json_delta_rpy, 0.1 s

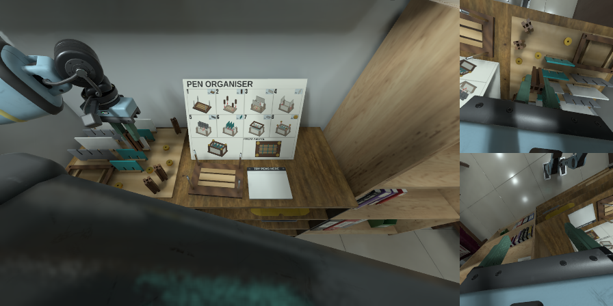R 290 -321 359, 0 0 -100, 0 100 0, 110. L 382 395 188, -1 1 -100, -21 98 1, 22. Base. Head 15 53. Camera 142 19 542, 58 15 -80, 26 -97 0

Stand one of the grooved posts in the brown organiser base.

{"left": {"position": {"x": -6.3, "y": -22.2, "z": 0.9}, "grip": 0.00}}
